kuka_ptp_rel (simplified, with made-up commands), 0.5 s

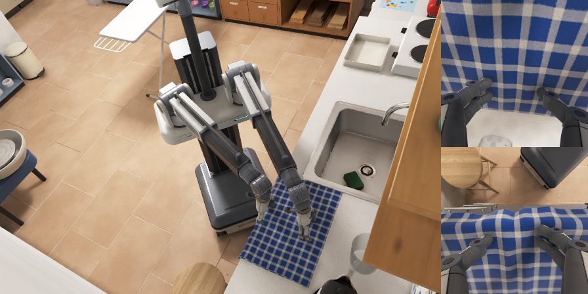R joints -20 88 217 1 -88 -117, 648 50 928, 0 1 -100, -73 68 1, 70, tips 0 -44 146, 12 43 147, -12 43 147. L joints 0 88 266 -7 -76 -42, 784 194 931, 20 12 -97, -73 68 -7, 70, tips 0 44 146, 12 -43 147, -12 -43 146. Torso joints 689. Camera 1329 -107 2336, -62 4 -78, 28 94 -17

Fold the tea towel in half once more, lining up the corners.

R: PTP_REL {A1 0.05, A2 -0.04, A3 -0.2, A4 0.01, A5 0.03, A6 -0.05}
R: GRIP(69.7)
L: PTP_REL {A1 -0.01, A2 -0.33, A3 0.2, A4 -0.02, A5 0.31, A6 0.05}
L: GRIP(70.0)
